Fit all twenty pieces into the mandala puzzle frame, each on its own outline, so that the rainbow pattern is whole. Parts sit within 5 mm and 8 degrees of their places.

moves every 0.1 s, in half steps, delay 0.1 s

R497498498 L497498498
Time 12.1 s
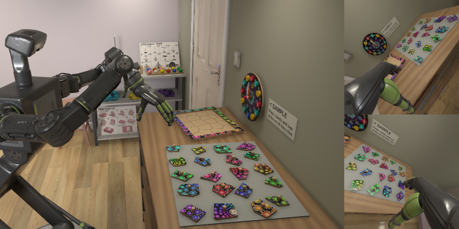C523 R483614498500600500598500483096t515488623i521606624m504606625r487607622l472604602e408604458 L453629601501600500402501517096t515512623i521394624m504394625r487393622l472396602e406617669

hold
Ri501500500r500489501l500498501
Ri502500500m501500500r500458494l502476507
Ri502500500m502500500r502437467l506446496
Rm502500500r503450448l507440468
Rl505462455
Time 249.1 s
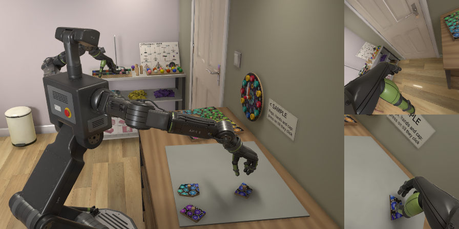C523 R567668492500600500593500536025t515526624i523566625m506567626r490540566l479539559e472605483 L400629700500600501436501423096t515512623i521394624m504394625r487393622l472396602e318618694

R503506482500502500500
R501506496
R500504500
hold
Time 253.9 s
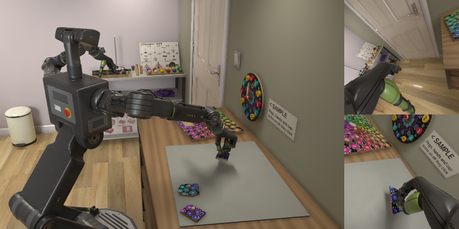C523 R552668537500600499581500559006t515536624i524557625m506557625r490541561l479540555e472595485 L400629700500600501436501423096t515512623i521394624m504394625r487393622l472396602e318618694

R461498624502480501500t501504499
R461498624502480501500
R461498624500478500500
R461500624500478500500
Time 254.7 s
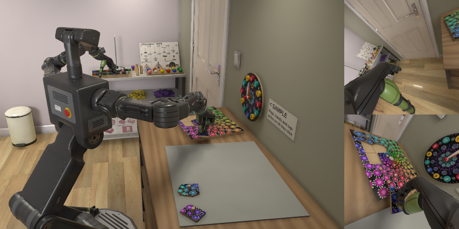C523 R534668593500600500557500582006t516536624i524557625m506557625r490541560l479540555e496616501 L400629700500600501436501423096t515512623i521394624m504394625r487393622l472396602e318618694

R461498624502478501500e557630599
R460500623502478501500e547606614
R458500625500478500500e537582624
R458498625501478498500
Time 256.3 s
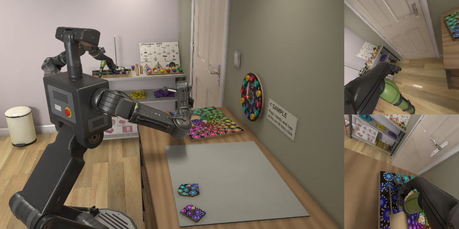C523 R515675654500600500526500597006t515536624i524557625m506557626r490542559l479540554e507651558 L400629701500600500436501423096t515512623i521394624m504394625r487393622l472396602e318618694

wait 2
Rt501505499
R501498496t501504499i500498500m500498499
Rr500499500l500500501
hold
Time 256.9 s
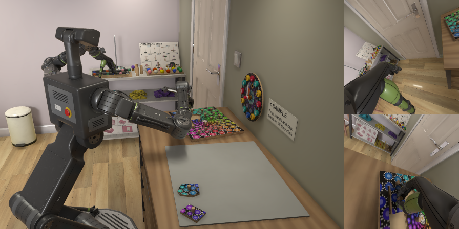C523 R515675653500600500526500597006t515536624i524557625m506557626r490542559l479540554e507651558 L400629701500600500436501423096t515512623i521394624m504394625r487393622l472396602e318618694

Ri499498499r500500501
hold
hold
hold
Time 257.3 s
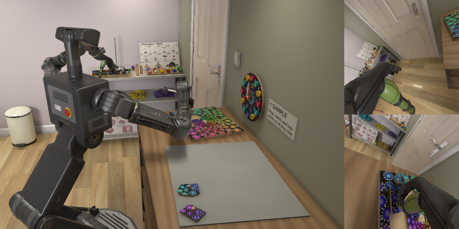C523 R515675653500600500526500597006t515536624i524558625m506557625r490542560l478540555e507651558 L400629701500600500436501423096t515512623i521394624m504394625r487393622l472396602e318618694

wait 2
R500498497500496500500
R500498497500494500500
R501502498t500505499
R501508498
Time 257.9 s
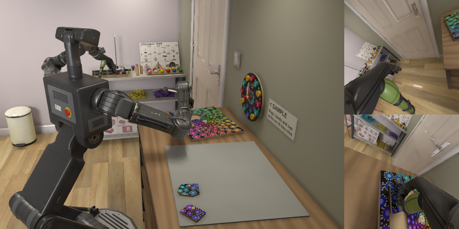C523 R515676653500600500523500597006t515536624i524558625m506557625r490542560l478540555e507651558 L400629701500600500436501423096t515512623i521394624m504394625r487393622l472396602e318618694

R498512499r499500499
R498508499
R494504501
R493502503
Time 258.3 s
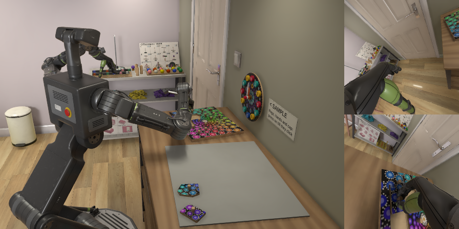C523 R516678653500600500523500597006t515536625i524558625m506557626r490542560l478540555e507652557 L400629701500600500436501423096t515512623i521394624m504394625r487393622l472396602e318618694

R492502504
hold
R497500500
R498500499
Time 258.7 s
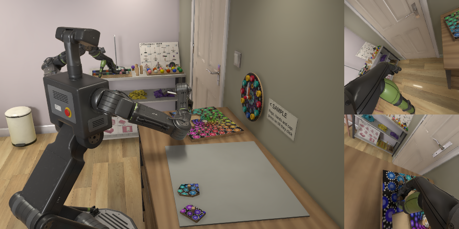C523 R514679654500600500523500597006t515536625i524558625m506557626r490542560l478540555e506652558 L400629701500600500436501423096t515512623i521394624m504394625r487393622l472396602e318618694

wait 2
R500500497t500504498
Rt500501500i500499500m500499500
Rt500499500i500501500m500501500
Rt500497500i500503500m500504500
Rt500495500i500506500m500506500
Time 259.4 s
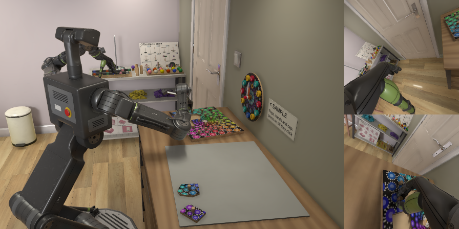C523 R514679654500600500523500597008t515535625i524558625m506558626r490542560l478540555e506652558 L400629701500600500436501423096t515512623i521394624m504394625r487393622l472396602e318618694

Rt500491500i500510500m500510500r500500502l500500502
Rt500493500i500506500m500507500r500499504l501499503
Rt500496500m500503500r500499505
Rr500499503l501499503
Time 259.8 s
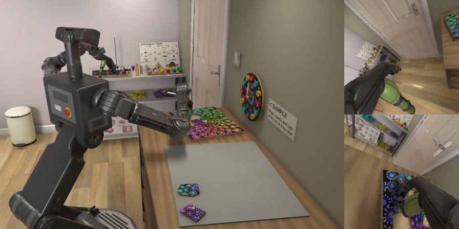C523 R514679654500600500523500597025t515527625i524567625m506567626r490541563l479540557e506653558 L400629701500600500436501423096t515512623i521394624m504394625r487393622l472396602e318618694

Rr500500502l500500502
R500496497
R500486497r500500501
R500476497
R505466489500506500500
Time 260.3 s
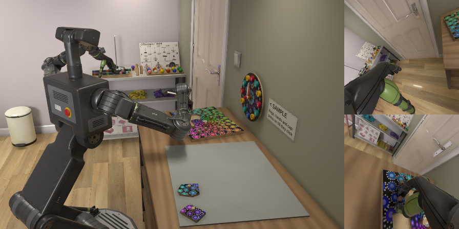C523 R514678654500600500523500597025t515526625i524567625m506567626r490541566l478539559e507652558 L400629701500600500436501423096t515512623i521394624m504394625r487393622l472396602e318618694

R510460475500514500500
R520462451500526500500
R529470428500536500500
R539480403500550500500
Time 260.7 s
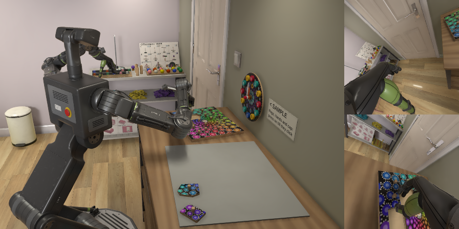C523 R517671649500600500533500594025t515526625i524567625m506567626r490540566l478539559e508649555 L400629701500600500436501423096t515512623i521394624m504394625r487393622l472396602e318618694

R544488386500560500500
R542494378498566499500e496470404
R538498377498566499500
R532498375500566500500
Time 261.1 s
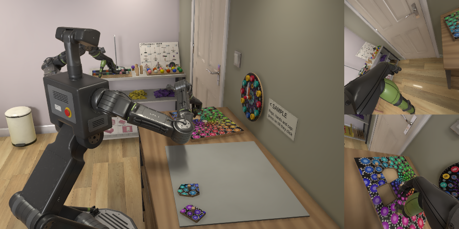C523 R527668623500600500573500568025t515526625i524567625m506567626r490540566l478539559e508643530 L400629700500600500436501423096t515512623i521394624m504394625r487393622l472396602e318618694

R529498376500566500500
R523498377497568500500
R518498378497568500500
R512498376500566500500
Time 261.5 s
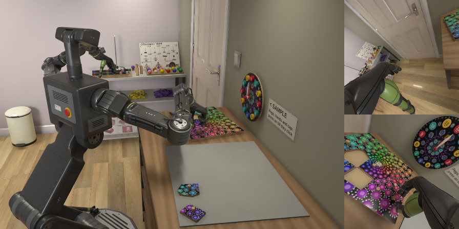C523 R532668600500600500595500531025t515526625i524567625m506567626r490540566l478539559e504635516 L400629700500600501436501423096t515512623i521394624m504394625r487393622l472396602e318618694

R507496375500566500500
R502496376497566500500
R499498377497566500500
R493498378500568500500e453418462
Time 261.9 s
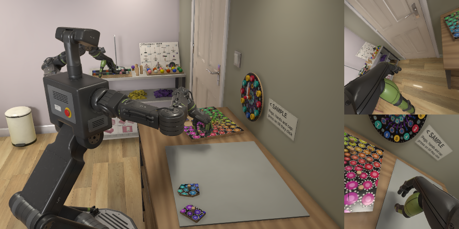C523 R535668570500600500597500477025t515526625i524567625m506567626r490540566l478539559e494611499 L400629700500600501436501423096t515512623i521394624m504394625r487393622l472396602e318618694

R489496377500568500500
R485496379500566500500
R480496379498566499500
R475498379498566499500
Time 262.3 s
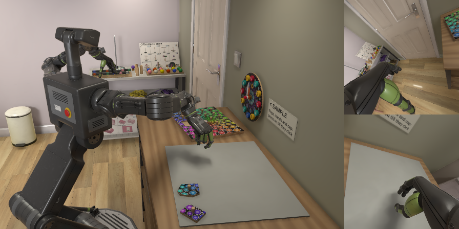C523 R533668547500600500578500437025t515526625i524567625m506567626r490540566l478539559e486599494 L400629700500600501436501423096t515512623i521394624m504394625r487393622l472396602e318618694

R470498379499566502500
R464496377499566502500
R460496379500566500500
R459498385498564499500
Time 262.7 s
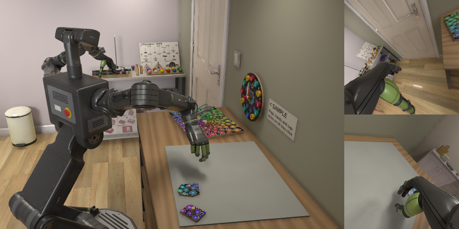C523 R526668517500600500533500406025t515526625i524567625m506567626r490540566l478539559e470586489 L400629700500600501436501423096t515512623i521394624m504394625r487393622l472396602e318618694

R457498394497558500500
R460500411499548502500
R468502431500538500500
R479504453500526500500
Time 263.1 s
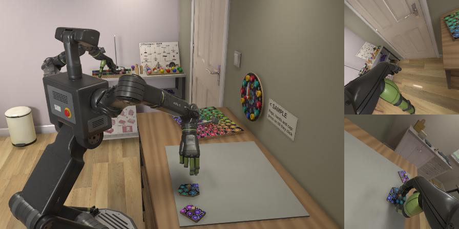C523 R518668497500600500497500400025t515526625i524567625m506567626r490540566l478539559e463582487 L400629700500600501436501423096t515512623i521394624m504394625r487393622l472396602e318618694

R487506474499516502500
R495506489
R498508499
hold
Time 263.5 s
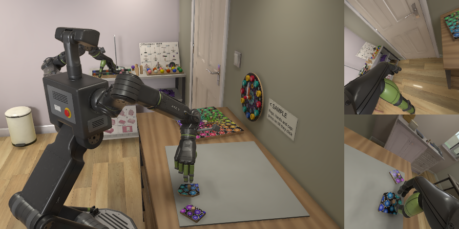C523 R515670490500600500483500401025t515526625i524567625m506567626r490540566l478539559e462582487 L400629700500600501436501423096t515512623i521394624m504394625r487393622l472396602e318618694

hold
hold
R500498500
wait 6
R499498504
hold
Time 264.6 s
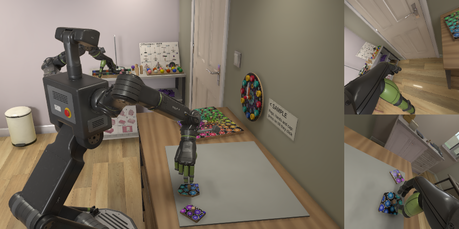C523 R515671490500600500483500401025t515526625i524567625m506567626r490540566l478539559e462582487 L400629700500600501436501423096t515512623i521394624m504394625r487393622l472396602e318618694

R499498504
hold
hold
R499510502
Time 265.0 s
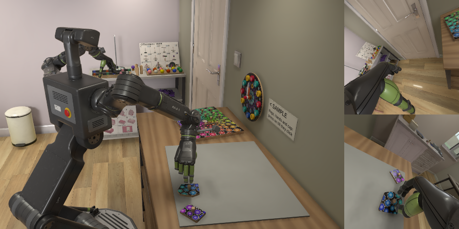C523 R515671491500600500483500401025t515526625i524567625m506567626r490540566l478539559e462582487 L400629700500600501436501423096t515512623i521394624m504394625r487393622l472396602e318618694

R499524502
R500536500
R500540500
R500532500e515520496
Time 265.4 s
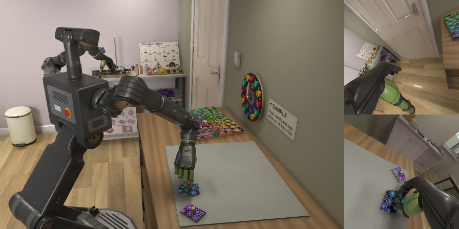C523 R515678490500600500483500401025t515526625i524567625m506567626r490540566l478539559e465585487 L400629700500600501436501423096t515512623i521394624m504394625r487393622l472396602e318618694

R499522502
R499510502
hold
hold
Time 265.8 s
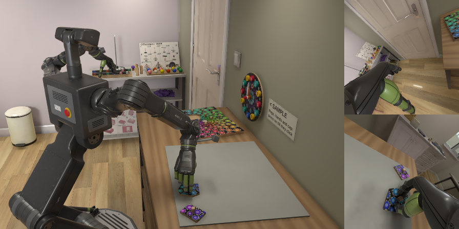C523 R515681491500600500483500401025t515526625i524567625m506567626r490540566l478539559e467587486 L400629700500600501436501423096t515512623i521394624m504394625r487393622l472396602e318618694

Rt500506500i500494500m500495500
Ri500489500
Rt500506500i500495500m500494500
Rt500505500i500495500m500494500
Rt500505500m500495500
